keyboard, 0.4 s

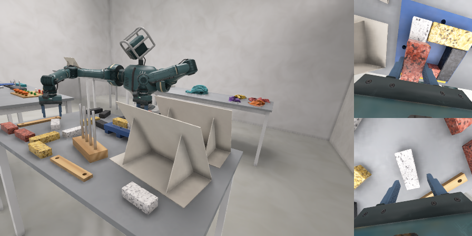R -747 357 1032, -1 100 -1, -84 -2 -55, 70. L -190 304 1016, 0 100 -1, -87 0 50, 45. Base. Camera 432, 2 29 96, 100 -8 0

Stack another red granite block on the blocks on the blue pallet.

R> d8 f11 w4 l1 L> f10 x10
